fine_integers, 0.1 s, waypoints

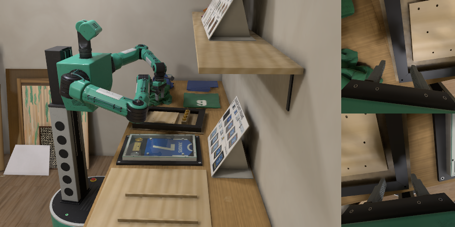R 391 35 100, -1 0 -100, 6 -100 0, 62. L 420 323 109, 0 -1 -100, -30 -95 1, 62. Base. Camera 925 -1792 831, -19 91 -36, 98 20 -1
39070,3525,10005,-31384,-940,105,6165,41978,32315,10887,30942,-4757,6,6219,0,0,0

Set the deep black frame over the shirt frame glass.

39264,3013,10021,-31397,-734,114,6165,39918,31499,10091,31323,-1468,-85,6219,2,-22,1
